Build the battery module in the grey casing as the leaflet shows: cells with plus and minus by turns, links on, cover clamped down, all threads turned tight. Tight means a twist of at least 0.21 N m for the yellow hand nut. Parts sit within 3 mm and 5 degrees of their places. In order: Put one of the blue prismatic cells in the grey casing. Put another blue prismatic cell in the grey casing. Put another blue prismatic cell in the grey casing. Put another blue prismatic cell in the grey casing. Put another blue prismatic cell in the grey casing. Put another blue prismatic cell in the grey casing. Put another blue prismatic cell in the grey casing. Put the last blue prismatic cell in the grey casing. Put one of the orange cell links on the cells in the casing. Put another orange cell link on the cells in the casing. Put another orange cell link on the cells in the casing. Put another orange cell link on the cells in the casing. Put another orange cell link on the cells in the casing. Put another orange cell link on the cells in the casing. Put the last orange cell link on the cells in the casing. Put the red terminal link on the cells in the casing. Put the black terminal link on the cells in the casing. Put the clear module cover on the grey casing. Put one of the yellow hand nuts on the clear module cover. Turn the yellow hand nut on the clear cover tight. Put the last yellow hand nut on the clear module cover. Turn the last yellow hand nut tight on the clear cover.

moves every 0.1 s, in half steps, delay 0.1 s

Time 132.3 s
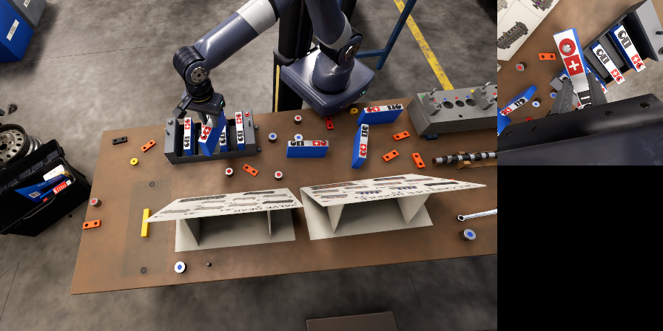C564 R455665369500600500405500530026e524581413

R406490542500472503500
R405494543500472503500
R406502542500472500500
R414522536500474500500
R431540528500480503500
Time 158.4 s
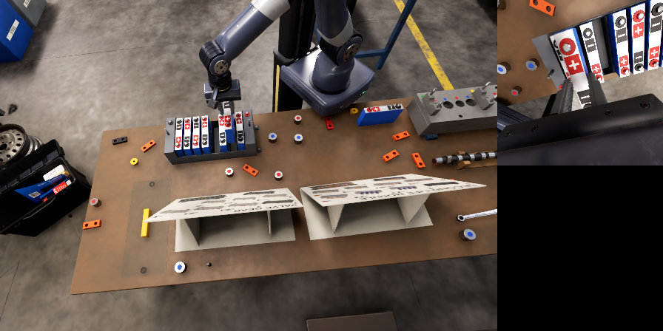C564 R469678389500600501400500493026e532574423

R503534500
R502544499
R503550500
R501550502
R501548502
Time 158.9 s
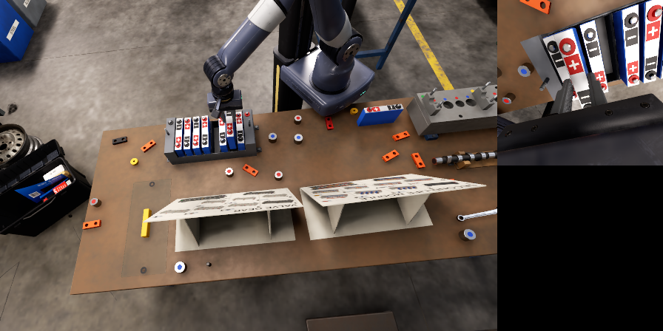C564 R469689390500600501400500493026e527577420

R503544500
R503532500
R503518500
hold
hold
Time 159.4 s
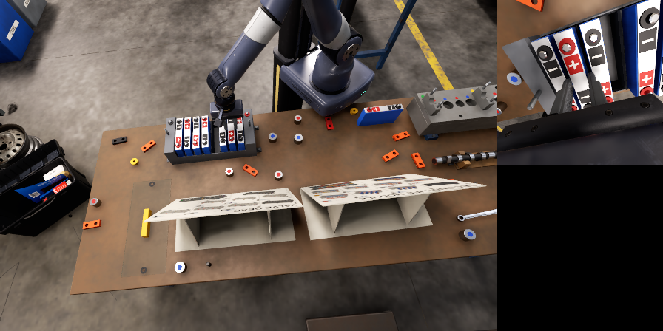C564 R469701390500600501400500493026e522581417

hold
R500498500501500502520
hold
R503498500
hold
hold
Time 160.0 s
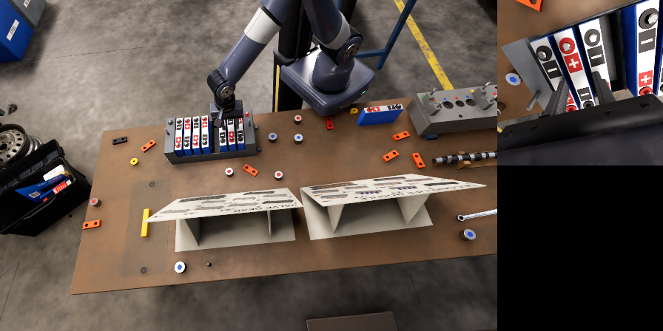C564 R469701390499600502400500492046e522581417

hold
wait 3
R503480500
R504456499
R516432498500504500500
R532418498500508500500
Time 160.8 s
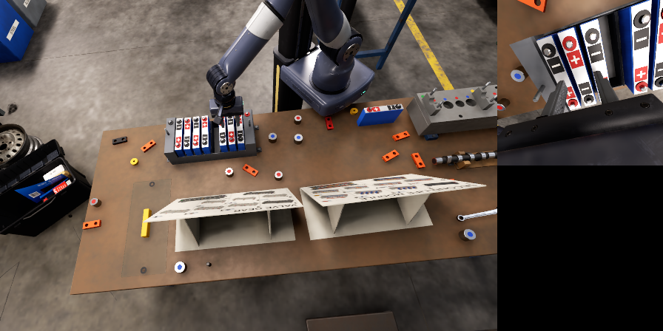C564 R470695389500600502400500493046e524580418

R560422496500514500500
R584438494499522498500
R601464493499526498500
R607484491500528500500
R611494490500528500500
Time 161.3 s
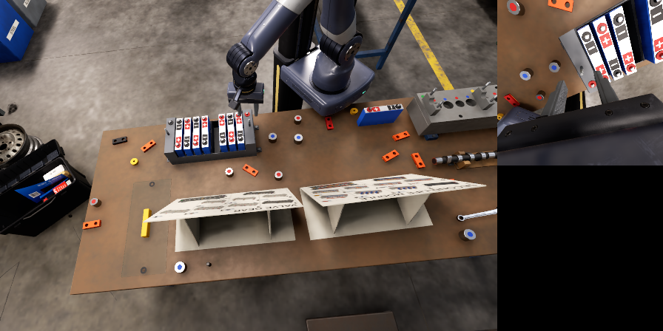C564 R490679388500600501401499512046e543569425

R610500491500528500500
R611500490499530498500
R608500490499530498500
R610500491499530498500
R611502490500528497500
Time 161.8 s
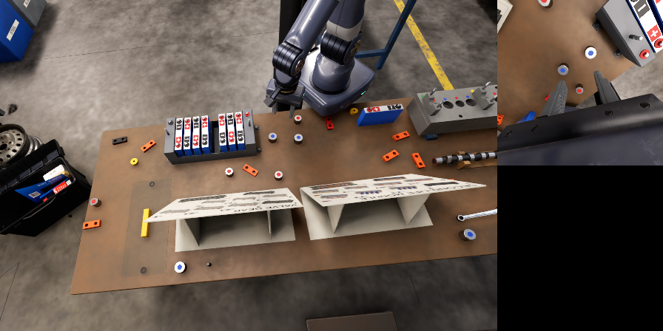C564 R520679386499600501408499539046e561564433

R611500490500528497500
R610500489499530498500
R610500489499530498500
R610500489499528498500
R610500489499528498500
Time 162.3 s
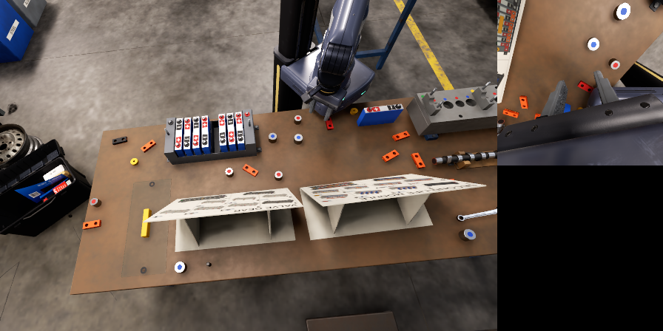C564 R548678383499600501420499561046e570563442

R610500489499528498500
R610500491500530497500
R612502492500530497500
R611504500500532497500
R610508511499534498500
